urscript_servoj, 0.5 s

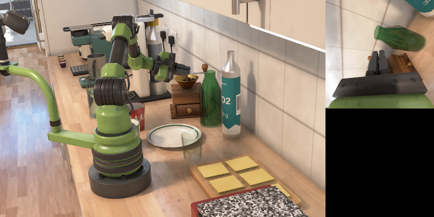R joints -20 54 89 108 -76 41, 447 -7 204, 59 -74 -31, -58 -13 -80, 3. Camera -893 -658 653, 81 46 -37, 47 -88 -7
servoj([-0.3497, 0.9453, 1.5611, 1.8765, -1.3239, 0.7073])
rq_move(246)

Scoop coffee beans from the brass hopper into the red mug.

servoj([-0.3463, 0.9510, 1.5917, 1.8676, -1.3029, 0.8826])
rq_move(254)
